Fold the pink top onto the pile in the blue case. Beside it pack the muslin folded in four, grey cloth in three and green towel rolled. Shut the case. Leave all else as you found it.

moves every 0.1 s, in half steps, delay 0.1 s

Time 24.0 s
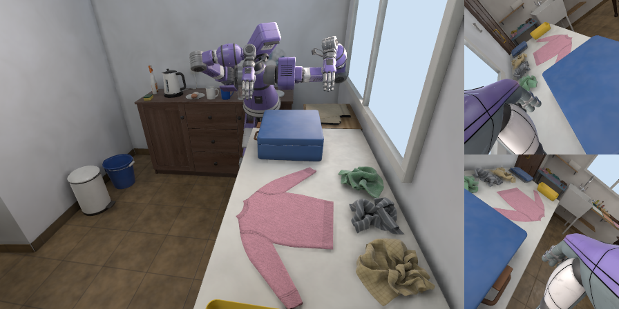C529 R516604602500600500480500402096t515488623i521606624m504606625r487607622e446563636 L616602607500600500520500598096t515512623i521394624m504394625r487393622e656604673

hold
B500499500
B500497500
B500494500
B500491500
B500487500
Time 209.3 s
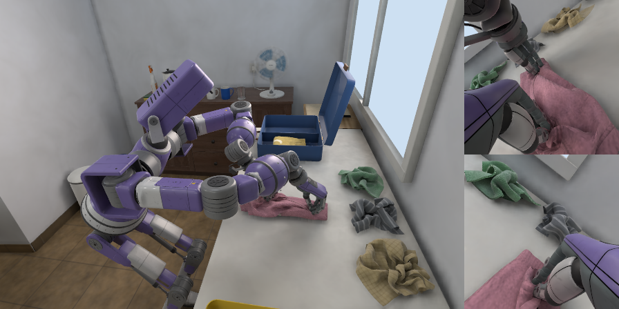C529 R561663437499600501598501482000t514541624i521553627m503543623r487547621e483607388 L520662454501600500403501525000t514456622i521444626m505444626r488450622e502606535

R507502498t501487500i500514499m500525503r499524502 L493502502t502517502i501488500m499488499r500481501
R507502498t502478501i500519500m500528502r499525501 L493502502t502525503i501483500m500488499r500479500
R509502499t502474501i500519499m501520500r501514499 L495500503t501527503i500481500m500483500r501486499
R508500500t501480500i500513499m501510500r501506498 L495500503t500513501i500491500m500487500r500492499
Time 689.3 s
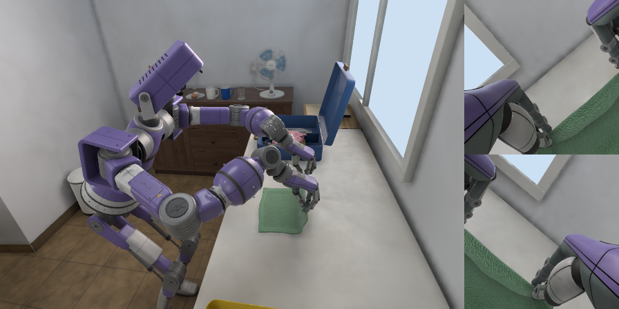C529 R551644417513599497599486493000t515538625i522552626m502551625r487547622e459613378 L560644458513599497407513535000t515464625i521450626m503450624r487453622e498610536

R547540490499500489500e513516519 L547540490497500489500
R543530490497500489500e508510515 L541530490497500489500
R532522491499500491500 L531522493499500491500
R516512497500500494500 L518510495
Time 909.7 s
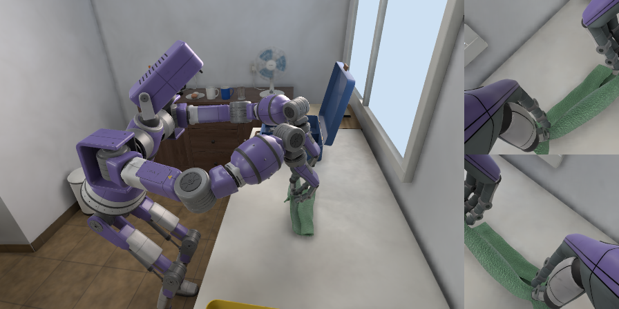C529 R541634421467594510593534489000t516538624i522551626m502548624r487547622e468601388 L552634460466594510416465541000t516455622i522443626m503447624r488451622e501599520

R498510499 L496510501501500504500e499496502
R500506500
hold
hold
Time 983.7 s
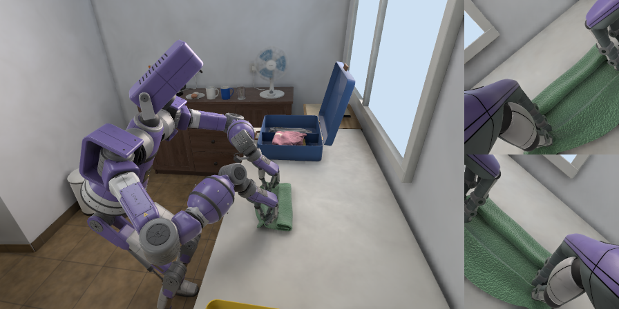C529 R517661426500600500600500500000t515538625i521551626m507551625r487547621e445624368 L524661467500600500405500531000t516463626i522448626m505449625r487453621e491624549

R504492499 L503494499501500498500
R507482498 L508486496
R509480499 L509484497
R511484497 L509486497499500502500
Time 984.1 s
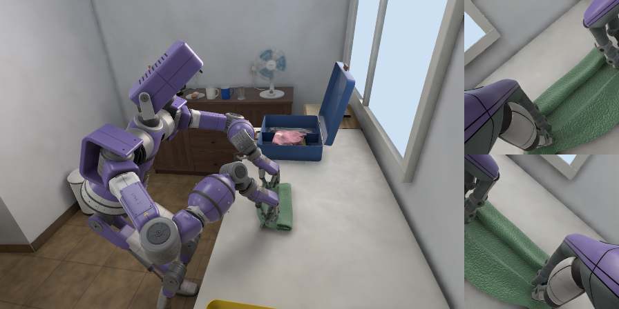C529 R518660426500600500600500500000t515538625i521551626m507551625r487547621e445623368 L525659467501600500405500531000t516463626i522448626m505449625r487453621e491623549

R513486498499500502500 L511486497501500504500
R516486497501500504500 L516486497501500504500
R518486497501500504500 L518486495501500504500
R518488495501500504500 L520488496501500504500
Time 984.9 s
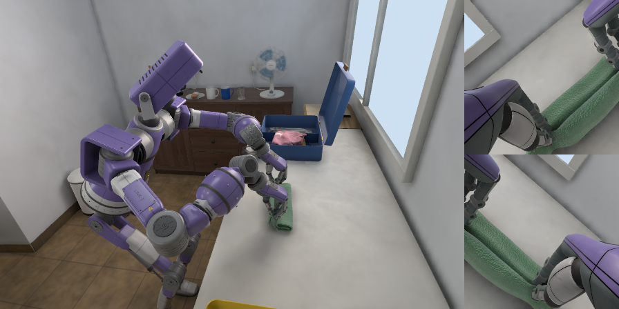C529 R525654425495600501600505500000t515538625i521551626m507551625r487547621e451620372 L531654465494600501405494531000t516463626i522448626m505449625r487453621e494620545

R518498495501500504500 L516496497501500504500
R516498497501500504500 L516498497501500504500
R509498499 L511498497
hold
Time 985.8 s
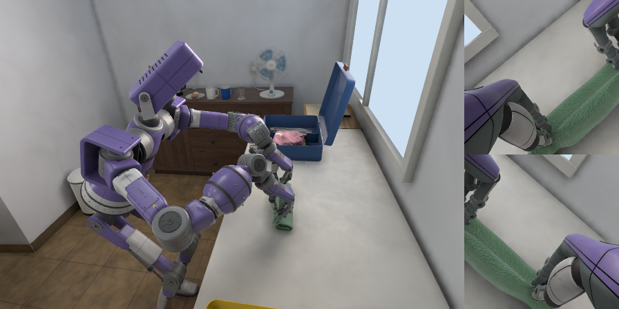C529 R528654424491600501600509500000t515538625i521551626m507551625r487547621e453619374 L535654464491600502405491531000t516463626i522448626m505449625r487453621e495619542

R523504495502500507500 L522506496500500506500e505490489
R521504494500500506500 L521506494500500506500
R520506496500500506500 L520504496502500507500
R520506496501500504500 L520506496
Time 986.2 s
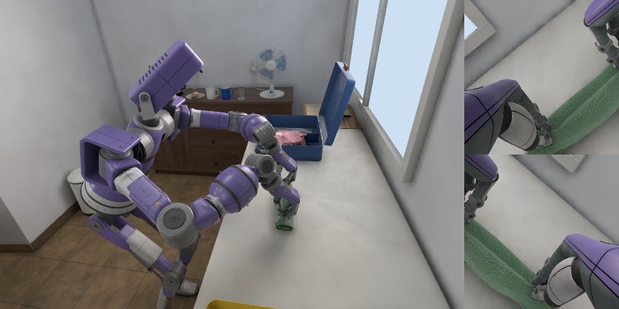C529 R532655423486599502599514500000t515538625i521551626m507551625r487547621e457618377 L539655464486599502406486531000t516463626i522448626m505449625r487453621e496618540

R520506496501500504500 L520506496501500504500
R518506495 L518506495501500504500
R511504497499500502500 L511504497
R504502499
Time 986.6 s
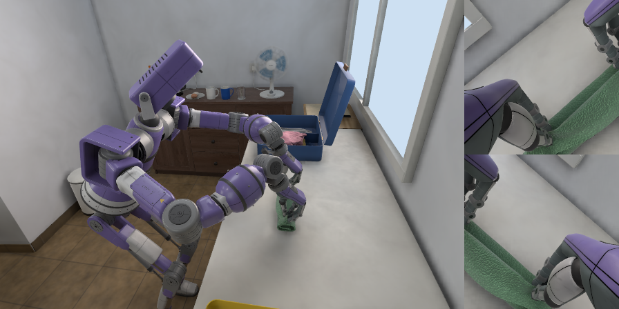C529 R536656422483598503598517500000t515538625i521551626m507551625r487547621e459618379 L543656463482598503407482531000t516463626i522448626m505449625r487453621e497617537

hold
hold
R503500499500500494500t504534483i498480491m498491495r500502501 L502500501498500493500t504463482i497522490m499507496r500498501
R505500497500500487500t502516493i499495497m498501498r500509501 L504500499498500487500t501482492i499506497m499497499r500491501
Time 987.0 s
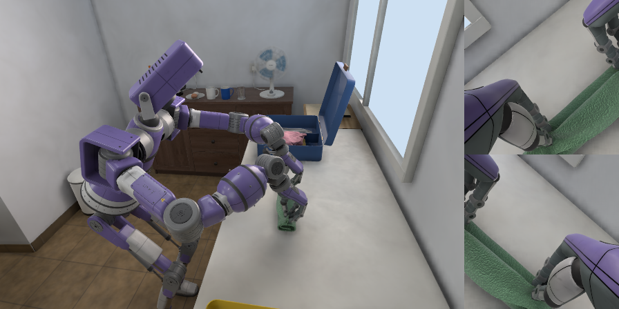C529 R537656422483599502599517500000t515538625i521551626m506551625r487547621e459618379 L543656463483599503406483531000t516463626i522448626m505449625r487453621e496618537

R505500497500500487500t500494499i500512500m498515500r499521502e490500486 L506500500498500487500t500504498i499489499m499488500r499484501
R507500498499500489500t500486500i500517500m500513500r500519500 L509500499497500489500t499513499i499484499m500483500r500482500
R509500499499500491500t501483500i500518499m500516500r501513499 L509502499499500491500t499516500i499483499m500484501
R508502500499500491500t500490500i500510499m500508500 L507502498500500492500t500511500i500490499m500492500r501492499
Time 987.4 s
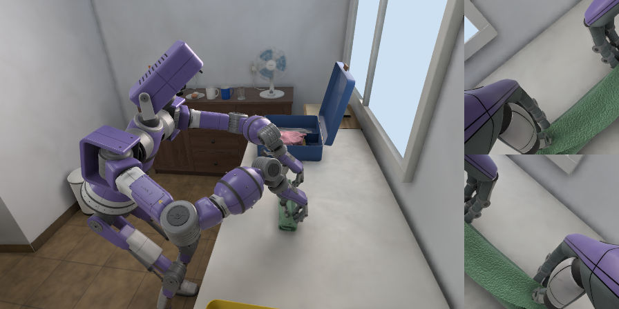C529 R538656421492600502600508500020t515530624i521565626m504564625r487567623e457619377 L545656462492600501405492531020t515470624i521435625m504435625r487435622e496619539

R507502498498500493500t500497500i500502500m500504500 L507502498500502494500t500503500i500498500m500498500
R507500498499500496500 L508500496499502496500m500501500
R509500499499500496500m500499500 L509500499499500496500
R511502499499500496500t500501500 L509500499499500496500
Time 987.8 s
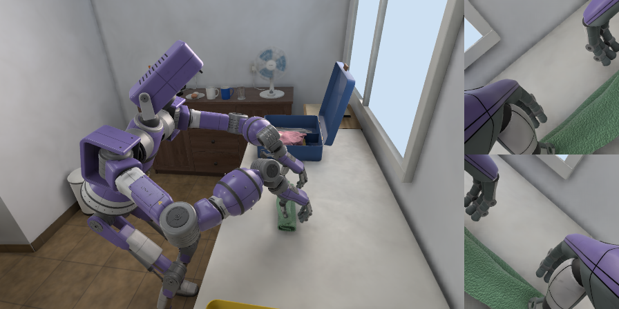C529 R540656421496600501600504500032t515523624i521570626m504570625r488570622e457619377 L547656462496600501405496532031t515476624i521430625m504430625r488430621e496619538

R509502499499500496500 L509502499
R509500499 L509502499499500497500
hold
L502500501
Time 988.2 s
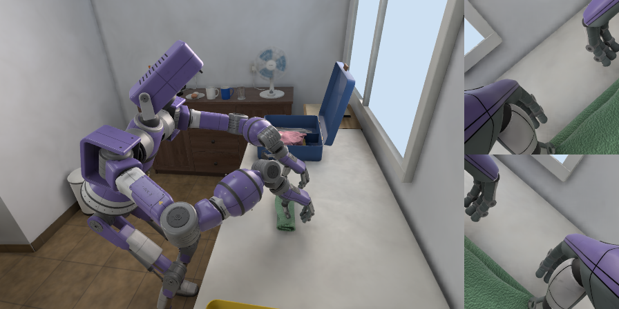C529 R542657421498600501600502500030t515524624i521569626m504569625r488570622e457619378 L548657462499600500405499532031t515476624i521430625m504430625r488430621e496619538

hold
hold
R508500496499500497500 L509500499501498498500
R514502494499502496500 L516500495
R518502495499502496500 L521502494499500496500
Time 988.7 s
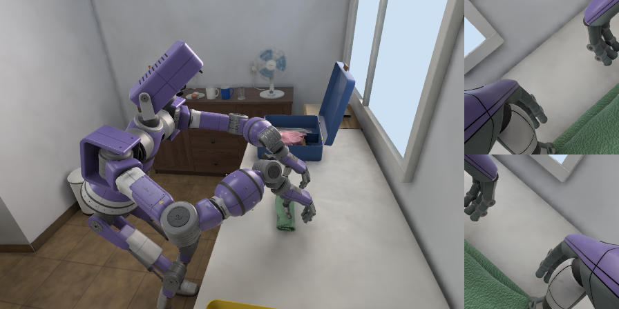C529 R544657420500600500600500499030t515524624i521569626m504569625r488570622e457620378 L550657461499600500405499531031t515476624i521430625m504430625r488430621e496619537

R518502497499500496500 L518502495
R518502497 L518502497499500497500
R518502497499500497500 L518502495499500497500
R518502495499500496500 L516502495499500496500
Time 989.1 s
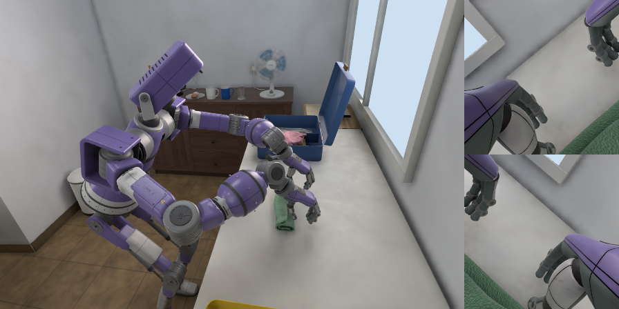C529 R547657419502600500600498499030t515524624i521569626m504569625r488570622e459620380 L554657460502600500405502531030t515476624i521430625m504430625r488430621e496619536

R516502497500500494500 L516504497500500494500
R514504496500500494500 L515504498500500494500
R514504496500500494500 L513504498498500493500
R509504497 L509502497
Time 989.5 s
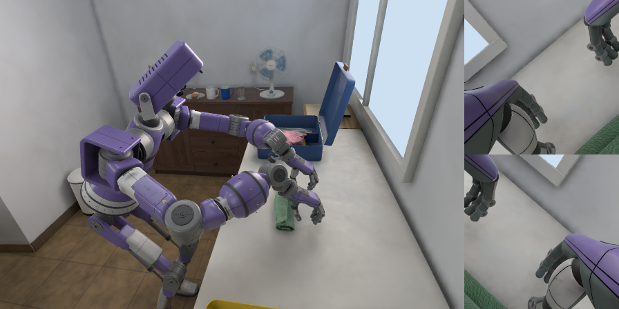C529 R551658419506600499600494499030t515524624i521569626m504569625r488570622e459621381 L557658460506600499405506531030t515476624i521430625m504430625r488430621e496620535

R504500499
hold
hold
R495492503498500499500 L493490502e503490505
R491484503 L489482503e501486509
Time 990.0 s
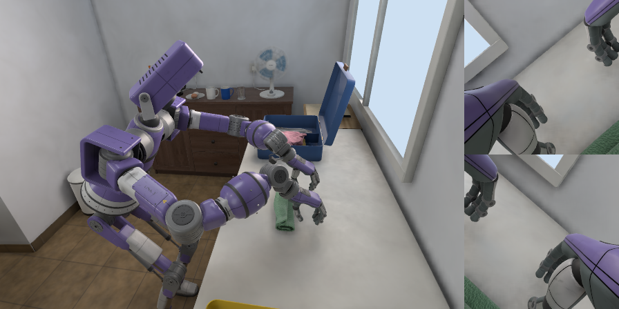C529 R551658419507600499600493499030t515524624i521569626m504569625r488570622e459620381 L558658459507600499405507531030t515476624i521430625m504430625r488430621e496620535

R488478505 L488478505
R486480504 L487480502
R484488503 L484488503
R482494503 L482494503
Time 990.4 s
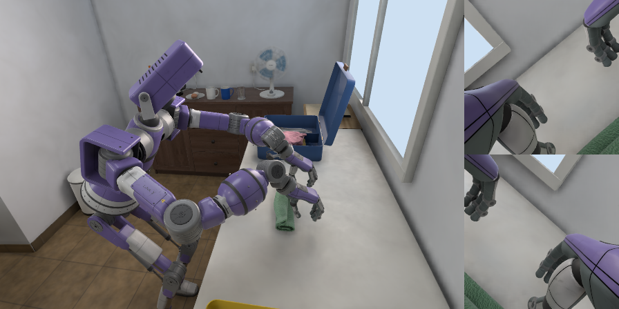C529 R549654419507600498600493499030t515524624i521569626m504569625r488570622e458619379 L555654460507600499405507531030t515476624i521430625m504430625r488430621e496618537

R480498504 L482498505
R480498504 L480498504
R482496505 L480498504
R482498505 L480498504
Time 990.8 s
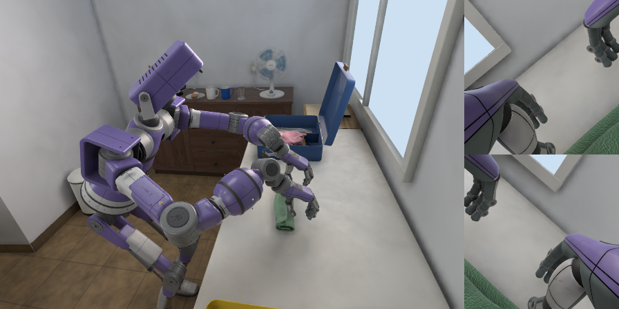C529 R545653420507600498600493499030t515524624i521569626m504569625r488570622e457620377 L552653461507600499405507531030t515476624i521430625m504430625r488430621e496618538

R480498504 L480498504
R480498504 L480498504
R480498504 L482498505
R480500504 L482498505
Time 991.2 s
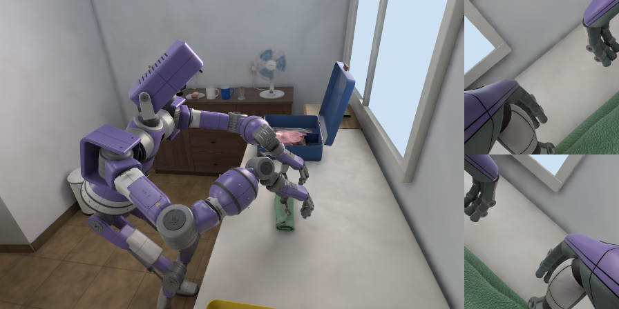C529 R541652421507600499600493499030t515524624i521569626m504569625r488570622e454620375 L547652462507600499405507531030t515476624i521430625m504430625r488430621e495619541

R480498504 L480498504
R480498504e491494489 L480498504
R480500504501500498500 L480498504501500498500
R480500504499500496500 L478502504501500496500
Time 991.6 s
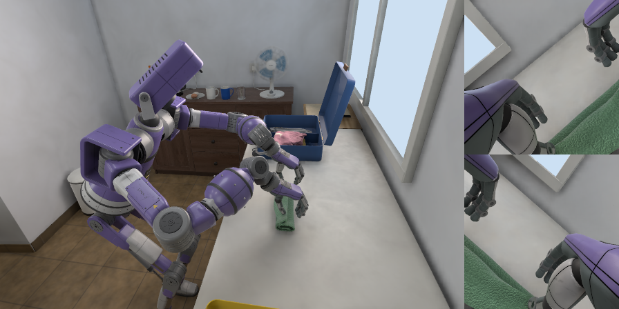C529 R536652422507600498600493499030t515524624i521569626m504569625r488570622e452620373 L543652463507600499405507531030t515476624i521430625m504430625r488430621e494619543

R477502505499498496500 L477504505499500496500
R477504505499498496500 L477504505499500496500
R477504505499500496500 L478502504499500496500e496500513
R478504504 L478502504499500496500e496498511
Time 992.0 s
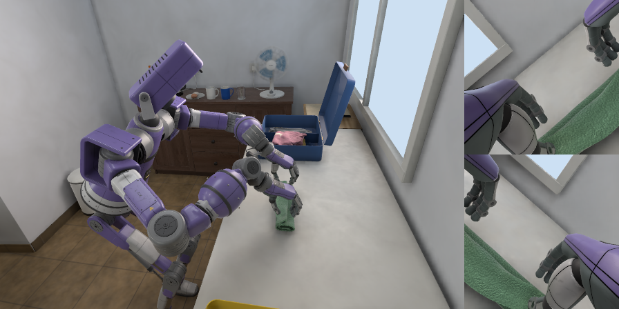C529 R532653423511599498599489500030t515524624i521569626m504569625r488570622e449621371 L538653464510599498406510531030t515476624i521430625m504430625r488430621e493621546

R478502504499500496500 L480502504499500496500
R479504506499500496500 L477504505499500496500
R479504506499500496500 L477504505499500496500
R480504504499500496500 L480504504
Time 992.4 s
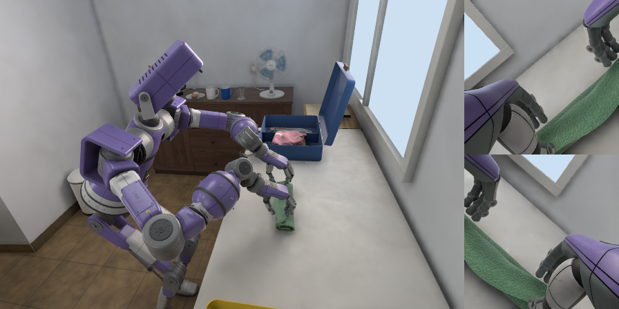C529 R527653424514599498599486500030t515524624i521569626m504569625r488570622e446623369 L534653465514599498406514531030t515476624i521430625m504430625r488430621e492621548

R487502502 L489502503501500498500
L496500501
hold
hold
